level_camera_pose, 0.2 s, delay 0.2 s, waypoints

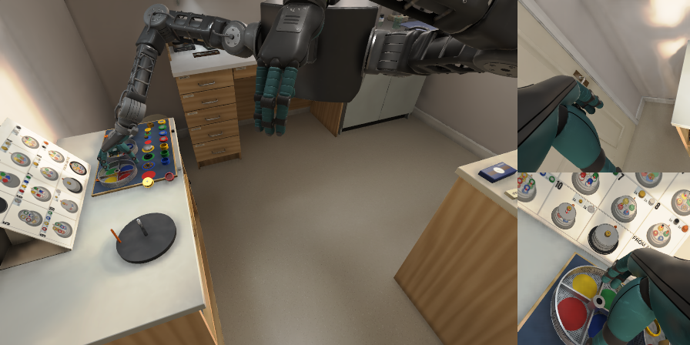R -548 612 758, -1 100 -2, -95 -1 -30, 91, tips 15 -6 125, 24 100 125, 6 100 125, -10 40 66. L 23 199 378, 0 100 0, 42 0 91, 96, tips 15 12 123, 21 -106 124, 4 -106 125, -13 -107 122. Base. Camera 1537, -3 67 75, 100 4 0
R363653440499600498405499470091t500500500i500500500m500500500r500500500 L506550345500600500542500591096t500500500i500500500m500500500r500500500 B500500500

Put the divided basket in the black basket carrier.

R363655440500600498405499469091i500500501m500501500
